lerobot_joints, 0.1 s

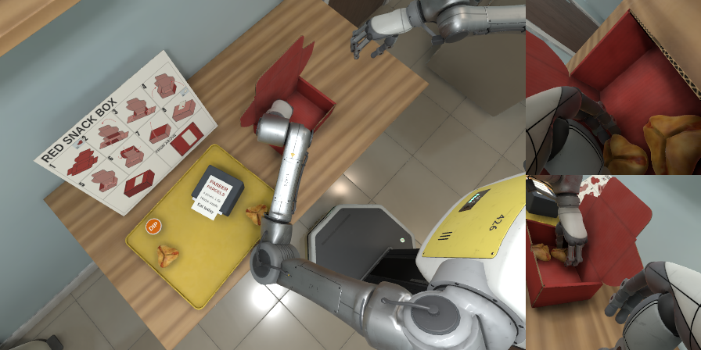R joints 25 74 -30 128 69 -50 9, 566 -284 171, 10 10 -99, 70 70 14, 38, tips 14 24 134, 25 77 135, 6 78 135, -12 79 131. L joints 37 23 -44 100 41 -67 -19, 640 16 22, 23 7 -97, -30 96 0, 55, tips 12 -14 134, 26 -84 135, 7 -84 136, -11 -46 60. Torso joints 776. Base. Camera 375 346 939, 18 -18 -97, -71 -71 0
{"right_j1.pos": 24.9, "right_j2.pos": 73.6, "right_j3.pos": -29.5, "right_j4.pos": 128.2, "right_j5.pos": 69.3, "right_j6.pos": -49.6, "right_j7.pos": 9.3, "right_grip.pos": 37, "right_thumb_x.pos": 14.1, "right_thumb_y.pos": 23.6, "right_thumb_z.pos": 134.3, "right_index_x.pos": 24.8, "right_index_y.pos": 77.4, "right_index_z.pos": 135.2, "right_middle_x.pos": 6.1, "right_middle_y.pos": 78.0, "right_middle_z.pos": 135.0, "right_ring_x.pos": -11.7, "right_ring_y.pos": 78.5, "right_ring_z.pos": 131.1, "left_j1.pos": 36.8, "left_j2.pos": 23.2, "left_j3.pos": -44.5, "left_j4.pos": 100.4, "left_j5.pos": 41.4, "left_j6.pos": -66.7, "left_j7.pos": -18.5, "left_grip.pos": 53, "left_thumb_x.pos": 12.5, "left_thumb_y.pos": -13.5, "left_thumb_z.pos": 134.2, "left_index_x.pos": 25.9, "left_index_y.pos": -84.4, "left_index_z.pos": 135.5, "left_middle_x.pos": 6.9, "left_middle_y.pos": -84.2, "left_middle_z.pos": 136.0, "left_ring_x.pos": -10.6, "left_ring_y.pos": -46.4, "left_ring_z.pos": 60.5, "t1.pos": 776.5, "forward.pos": 0.0, "left.pos": 0.0, "turn_left.pos": 0.0}

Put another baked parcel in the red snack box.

{"right_j1.pos": 24.9, "right_j2.pos": 73.5, "right_j3.pos": -29.5, "right_j4.pos": 128.3, "right_j5.pos": 69.2, "right_j6.pos": -49.6, "right_j7.pos": 9.3, "right_grip.pos": 37, "right_thumb_x.pos": 13.8, "right_thumb_y.pos": 23.5, "right_thumb_z.pos": 134.2, "right_index_x.pos": 24.8, "right_index_y.pos": 77.9, "right_index_z.pos": 135.1, "right_middle_x.pos": 6.1, "right_middle_y.pos": 78.1, "right_middle_z.pos": 134.9, "right_ring_x.pos": -11.6, "right_ring_y.pos": 78.6, "right_ring_z.pos": 131.1, "left_j1.pos": 36.7, "left_j2.pos": 23.3, "left_j3.pos": -44.5, "left_j4.pos": 100.5, "left_j5.pos": 41.3, "left_j6.pos": -66.5, "left_j7.pos": -18.5, "left_grip.pos": 54, "left_thumb_x.pos": 12.6, "left_thumb_y.pos": -13.1, "left_thumb_z.pos": 134.1, "left_index_x.pos": 26.0, "left_index_y.pos": -85.2, "left_index_z.pos": 135.4, "left_middle_x.pos": 6.9, "left_middle_y.pos": -85.0, "left_middle_z.pos": 135.8, "left_ring_x.pos": -10.6, "left_ring_y.pos": -45.7, "left_ring_z.pos": 60.6, "t1.pos": 776.5, "forward.pos": 0.0, "left.pos": 0.1, "turn_left.pos": 0.0}
